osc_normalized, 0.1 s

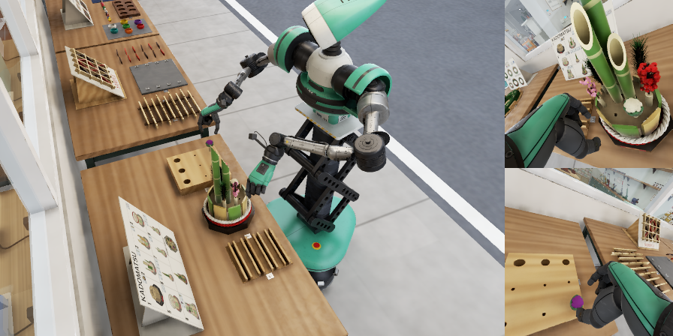R 436 -281 158, 15 14 -98, 69 -73 0, 31, tips 15 15 125, 15 78 125, 6 44 74, -10 40 66, -21 39 60. L 484 137 151, 6 -10 -99, -93 -36 -2, 25, tips 15 -20 124, 15 -75 126, 7 -43 74, -10 -40 66, -21 -39 59. Base. Camera 1095 1007 1241, -42 -61 -67, -82 57 0

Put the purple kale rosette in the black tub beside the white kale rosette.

[0.000, 0.002, -0.027, 0.000, 0.000, 0.000, 0.36, 0.000, 0.000, 0.000, 0.000, 0.000, 0.000, 0.000, 0.000, 0.000, 0.000, 0.000, 0.000, 0.000, 0.000, 0.000, 0.040, 0.140, -0.022, 0.029, -0.010, -0.225, 0.48, 0.000, 0.000, 0.000, 0.000, 0.000, 0.000, 0.000, 0.000, 0.000, 0.000, 0.000, 0.000, 0.000, 0.000, 0.000, 0.000, 0.000, 0.000]
